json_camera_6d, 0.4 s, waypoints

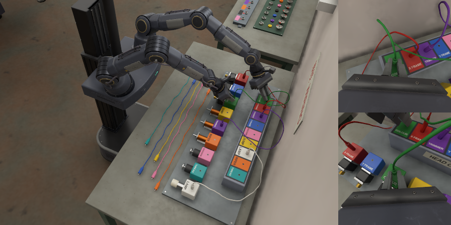R 324 -76 1532, 63 38 67, 16 79 -59, 14. L 496 -77 1498, 41 86 31, -78 51 -38, 14. Base. Camera 1262, 0 -60 -80
{"right": {"position": [0.324, -0.076, 1.532], "rotation": [0.759, -0.482, -0.439, 0.158, 0.789, -0.594], "gripper": 0.014}, "left": {"position": [0.496, -0.077, 1.498], "rotation": [0.477, 0.081, -0.875, -0.775, 0.508, -0.376], "gripper": 0.014}, "base": [0.000, 0.000, 0.000]}

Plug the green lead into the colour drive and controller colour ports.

{"right": {"position": [0.324, -0.074, 1.533], "rotation": [0.765, -0.475, -0.435, 0.151, 0.789, -0.596], "gripper": 0.028}, "left": {"position": [0.495, -0.077, 1.500], "rotation": [0.482, 0.089, -0.872, -0.781, 0.495, -0.381], "gripper": 0.030}, "base": [0.000, 0.000, 0.000]}
